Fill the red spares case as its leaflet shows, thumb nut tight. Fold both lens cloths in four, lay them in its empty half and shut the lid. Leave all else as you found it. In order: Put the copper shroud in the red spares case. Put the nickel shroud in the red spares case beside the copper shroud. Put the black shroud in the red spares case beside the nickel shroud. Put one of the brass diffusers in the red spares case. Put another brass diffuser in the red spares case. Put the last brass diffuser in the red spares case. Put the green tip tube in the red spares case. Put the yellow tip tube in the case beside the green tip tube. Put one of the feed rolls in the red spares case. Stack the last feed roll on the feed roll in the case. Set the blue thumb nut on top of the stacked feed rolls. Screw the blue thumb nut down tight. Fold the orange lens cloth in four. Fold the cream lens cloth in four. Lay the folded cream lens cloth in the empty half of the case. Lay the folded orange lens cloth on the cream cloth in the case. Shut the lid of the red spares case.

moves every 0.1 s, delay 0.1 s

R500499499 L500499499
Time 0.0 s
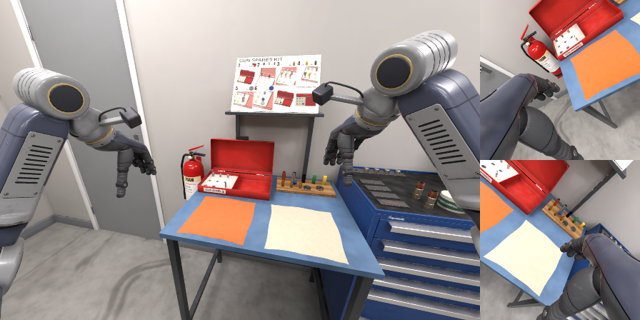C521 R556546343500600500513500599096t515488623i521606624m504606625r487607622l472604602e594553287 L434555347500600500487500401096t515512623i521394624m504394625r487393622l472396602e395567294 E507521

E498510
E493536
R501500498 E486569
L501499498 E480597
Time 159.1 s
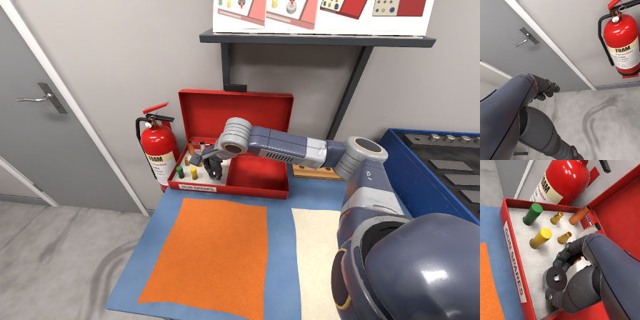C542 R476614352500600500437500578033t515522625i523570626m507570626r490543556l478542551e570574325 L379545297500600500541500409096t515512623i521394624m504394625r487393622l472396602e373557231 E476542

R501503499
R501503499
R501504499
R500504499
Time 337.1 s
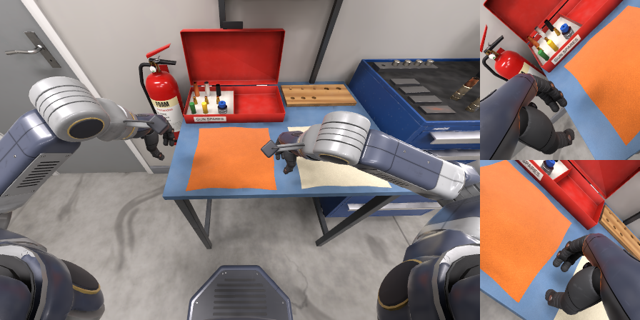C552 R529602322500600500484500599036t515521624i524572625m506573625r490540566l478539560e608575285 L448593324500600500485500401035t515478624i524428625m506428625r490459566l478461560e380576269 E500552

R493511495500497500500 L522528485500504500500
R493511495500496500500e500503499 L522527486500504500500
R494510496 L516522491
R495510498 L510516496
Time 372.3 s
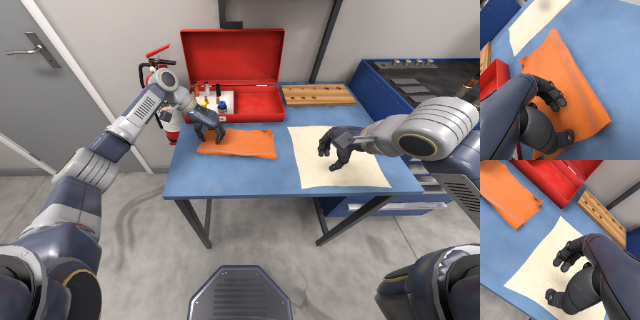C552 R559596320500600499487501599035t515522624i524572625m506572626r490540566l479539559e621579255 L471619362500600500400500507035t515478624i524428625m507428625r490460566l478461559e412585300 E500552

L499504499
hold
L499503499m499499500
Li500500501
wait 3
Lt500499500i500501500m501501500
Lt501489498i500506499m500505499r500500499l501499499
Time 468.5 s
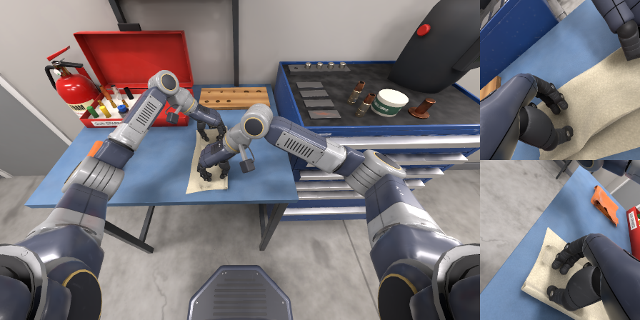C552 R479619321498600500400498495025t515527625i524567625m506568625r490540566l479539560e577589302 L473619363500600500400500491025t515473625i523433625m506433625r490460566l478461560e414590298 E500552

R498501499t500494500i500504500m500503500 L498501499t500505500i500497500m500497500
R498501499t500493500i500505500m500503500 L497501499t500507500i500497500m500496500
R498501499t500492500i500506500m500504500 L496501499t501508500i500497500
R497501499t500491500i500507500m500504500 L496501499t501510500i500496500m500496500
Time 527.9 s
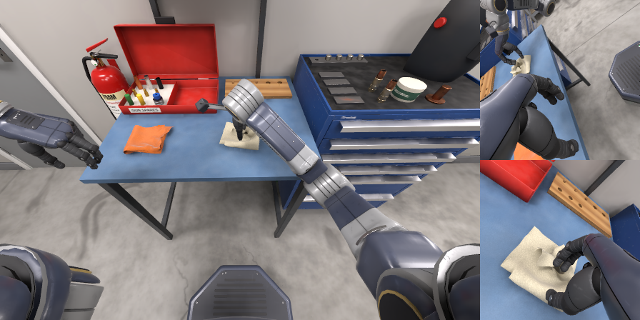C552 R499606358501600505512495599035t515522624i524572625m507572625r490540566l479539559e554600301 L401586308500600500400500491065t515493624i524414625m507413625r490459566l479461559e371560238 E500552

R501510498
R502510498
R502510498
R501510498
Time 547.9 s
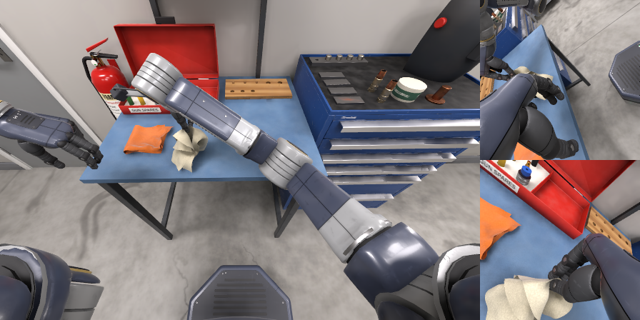C552 R457594351500600501497499600000t514537625i523547625m505548624r490543556l478542551e524581305 L401586308500600500400500491065t515493624i524414625m507413625r490459566l479461559e371560239 E500552

R501508508
R501505504
hold
hold
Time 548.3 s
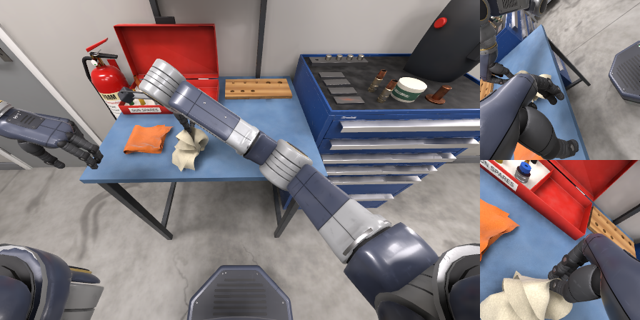C552 R457598355500600501497499600000t514537625i523547625m505548624r490543556l478542551e525582304 L401586308500600500400500491065t515493624i524414625m507413625r490459566l479461559e371560238 E500552

hold
hold
R500503503
R500506507
R501505505
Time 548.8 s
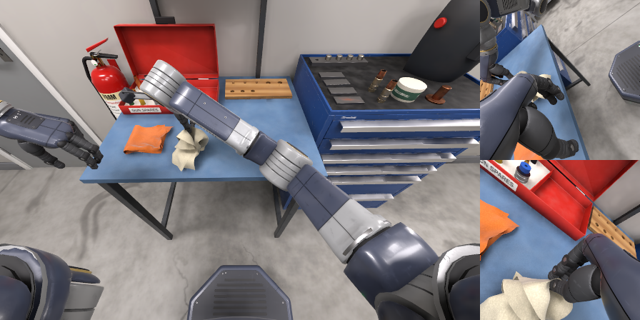C552 R457599356500600501497499600000t514537625i523547625m505548624r490543556l478542551e525582305 L401586308500600500400500491065t515493624i524414625m507413625r490459566l479461559e371560239 E500552

hold
hold
hold
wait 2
R501493495
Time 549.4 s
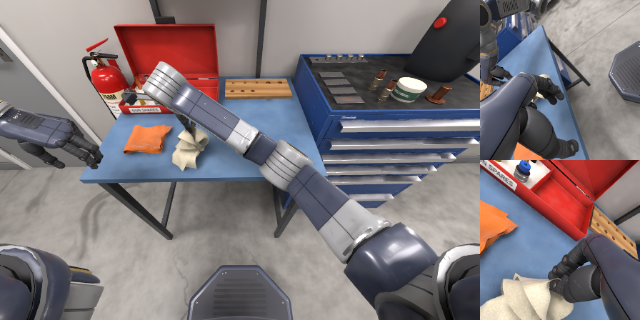C552 R457600357500600501497499600000t514537625i523547625m505548624r490543556l478542551e525582304 L401586308500600500400500491065t515493624i524414625m507413625r490459566l479461559e371560238 E500552

R502486490e500492503
R502483488
R502484488
R502485488499500500500
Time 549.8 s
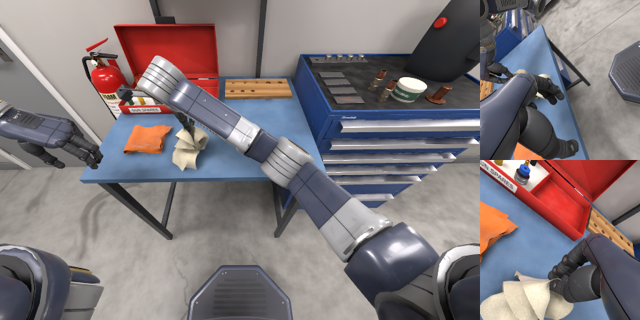C552 R457595354500600501497499600000t514537625i523547625m505548624r490543556l478542551e525580305 L401586308500600500400500491065t515493624i524414625m507413625r490459566l479461559e371560238 E500552

R502485489
R502484489
R502485488
R502487488
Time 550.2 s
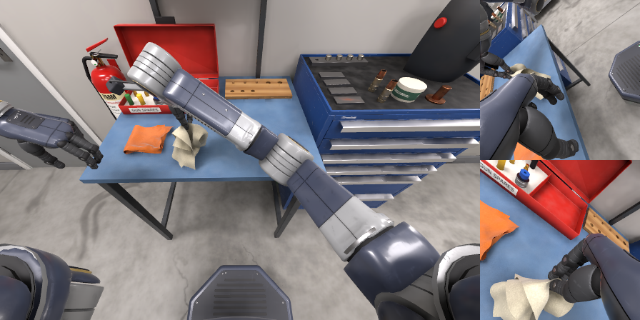C552 R457588349500600500497500600000t514537625i523547625m505548624r490543556l478542551e524577306 L401586308500600500400500491065t515493624i524414625m507413625r490459566l479461559e371560238 E500552

R501489488
R501490488
R502490487
R502490487
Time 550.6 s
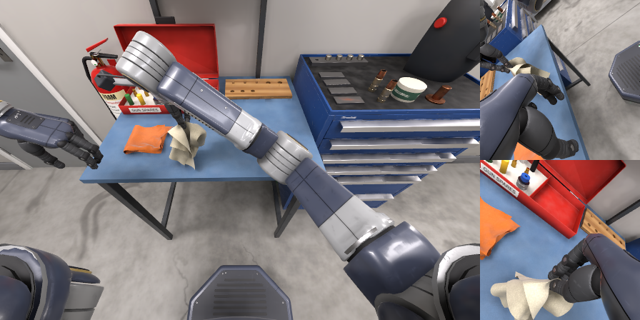C552 R458584344500600500497500600000t514537625i523547625m505548624r490543556l478542551e523576305 L401585308500600500400500491065t515493624i524414625m507413625r490459566l479461559e371560239 E500552

R502490488
R502490488
R502490488
R502490487
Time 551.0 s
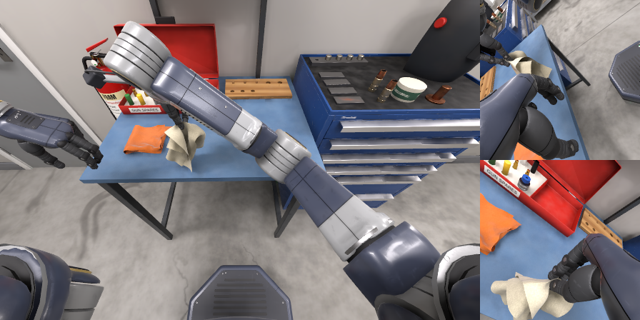C552 R458579339500600500497500600000t514537625i523547625m505548624r490543556l478542551e521575305 L401585308500600500400500491065t515493624i524414625m507413625r490459566l479461559e371560239 E500552

R502491487e504488504
R502495485501500500500e513481509
R503499483e515481509
R503501482501500500500e513482507
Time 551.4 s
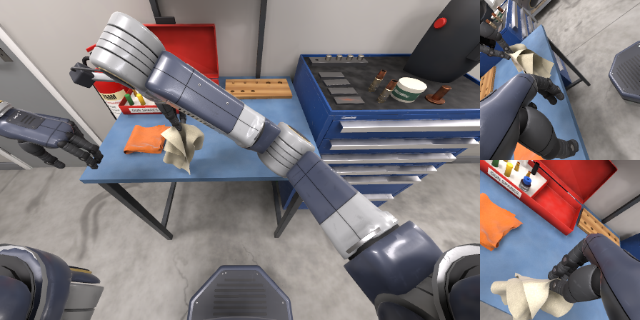C552 R458577334500600501497499600000t514537625i523547625m505548624r490543556l478542551e524570307 L401586308500600500400500491065t515493624i524414625m507413625r490459566l479461559e371560239 E500552

R502501482502500500500e510484505
R502501482502500500500e508484504
R502501482e506483503
R503501481501500500500e506485503
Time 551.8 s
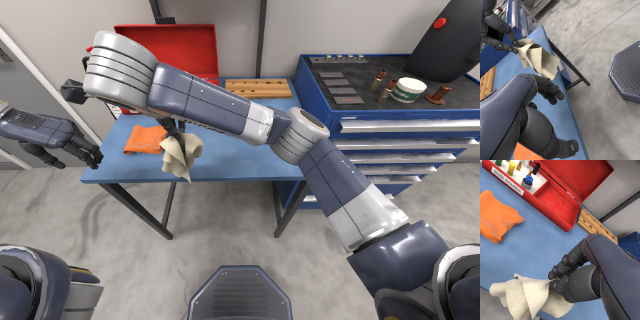C552 R459578327500600504497496600000t514537625i523547625m505548624r490543556l478542551e529563310 L401586308500600500400500491065t515493624i524414625m507413625r490459566l479461559e371560239 E500552

R503501482502500500500e504484501
R503501482502500500500e504486501
R502501481e502486500
R502501481501500500500e500485499
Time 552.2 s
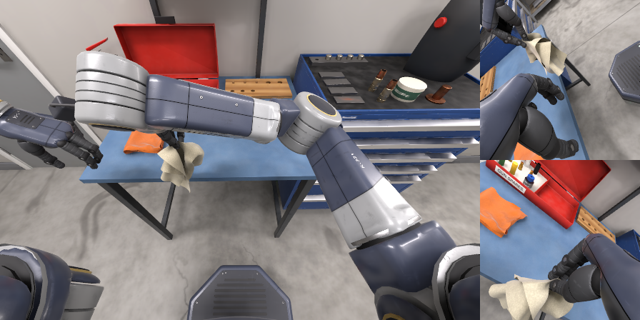C552 R460578319500600507497493600000t514537625i523547625m505548624r490543556l478542551e531556310 L401585308500600500400500491065t515493624i524414625m507413625r490459566l479461559e371560239 E500552

R502503483502500500500e501485499
R502507487e501488499
R502512491e503492500
R501514493e503493500
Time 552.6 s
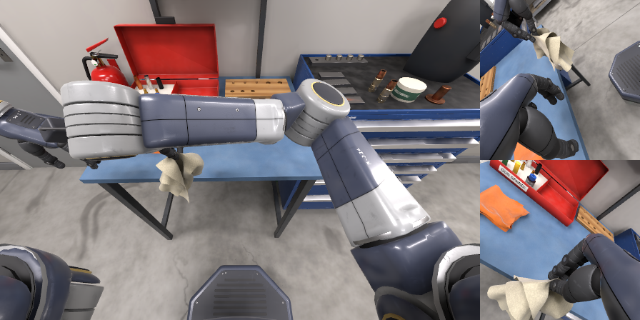C552 R460580312500600509497491600000t514537625i523547625m505548624r490543556l478542551e531550310 L401586309500600500400500491065t515493624i524414625m507413625r490459566l479461559e371560239 E500552

R501515494e502491499
R502515494e502491499
R502515494e502491499
R501515493e500490498
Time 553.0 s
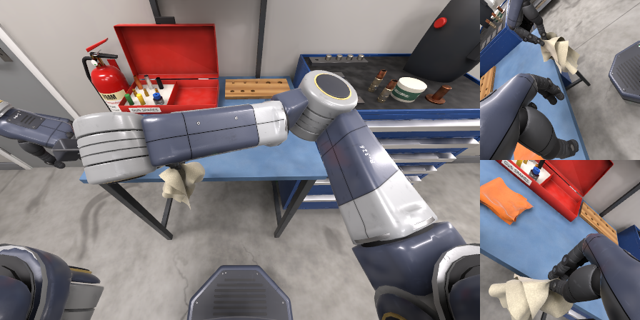C552 R460588310500600509497491600000t514537625i523547625m505548624r490543556l478542551e533546310 L401586309500600500400500491065t515493624i524414625m507413625r490459566l479461559e371560239 E500552

R501515494e500491498
R501514496499500500500e500491498
R501514499498500500500e502492499
R501514500498500500500e501498500
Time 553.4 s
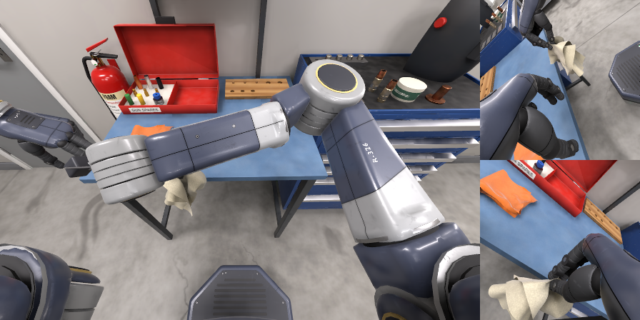C552 R460594308500600508497492600000t514537625i523547625m505548624r490543556l478542551e533542309 L401585309500600500400500491065t515493624i524414625m507413625r490459566l479461559e371560239 E500552

R501513501498500500500e500505501
R501514501497500500500e501508502
R501514500
R501514500498500501500
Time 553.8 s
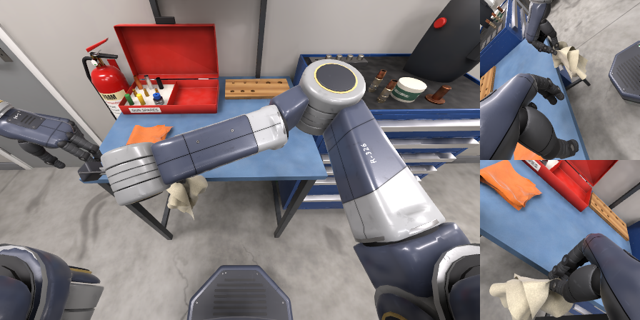C552 R460600309500600505497495600000t514537625i523547625m505548624r490543556l478542551e533543309 L401586309500600500400500491065t515493624i524414625m507413625r490459566l479461559e371560239 E500552

R501514500498500501500
R501514500498500500500
R501513500498500500500
R501508500
